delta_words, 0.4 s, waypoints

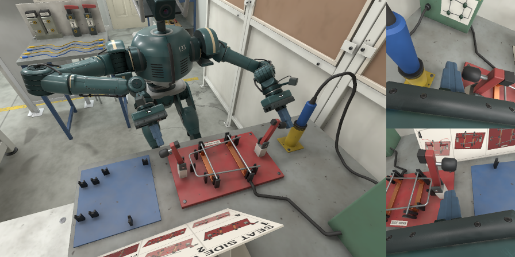R -109 498 438, 40 59 -70, -88 3 -47, 0. L 353 491 519, 39 57 -72, -88 -1 -48, 0. Base. Camera 635, 0 70 71, 100 0 0

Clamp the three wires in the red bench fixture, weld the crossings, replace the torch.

R left 20 up 5 near 60 tipnear 1 ccw 4 tipleft 1 L right 0 open 1 B500500500
